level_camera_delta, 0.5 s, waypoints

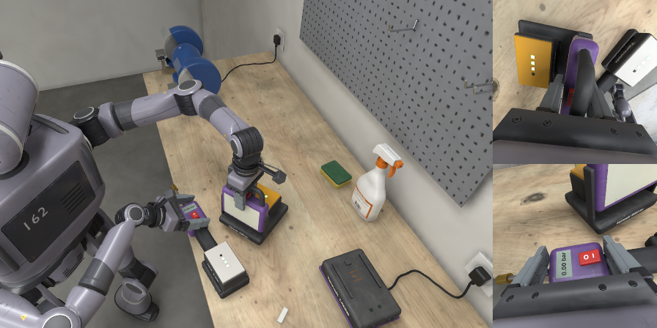R -139 857 618, 73 50 46, 53 1 -85, 89. L 3 761 585, -1 100 -2, -57 -2 -82, 38. Camera 920, 1 73 69, 100 -1 0

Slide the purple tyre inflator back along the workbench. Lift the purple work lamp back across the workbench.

R520500502500510500490 L518493604501485499490
